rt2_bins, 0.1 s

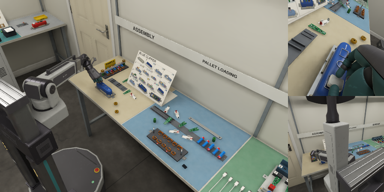R 573 56 881, 20 -6 -98, -23 -97 1, 2, tips 17 31 104, 18 62 105, 6 34 81, -8 31 74, -18 31 66. Base. Camera -488 -1187 2065, 61 45 -65, 59 -81 -1

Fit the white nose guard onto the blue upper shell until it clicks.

0 128 128 126 128 128 128 254 128 128 128 128 128 128 128 128 128 128 128 128 128 128 128 128 128 128
